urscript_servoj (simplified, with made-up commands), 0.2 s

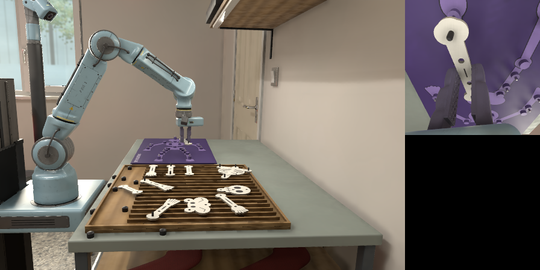R joints -4 21 14 103 -24 66 -101, 515 118 939, 0 -1 -100, -97 -24 0, 15. Torso joints 405. Base. Camera 495 -1087 1173, 8 98 -18, 100 -7 2
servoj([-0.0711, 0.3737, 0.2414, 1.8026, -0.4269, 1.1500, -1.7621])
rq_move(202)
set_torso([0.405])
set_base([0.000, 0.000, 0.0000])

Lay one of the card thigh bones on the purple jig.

servoj([-0.1643, 0.4161, 0.2642, 1.7592, -0.4482, 1.1513, -1.6712])
rq_move(214)
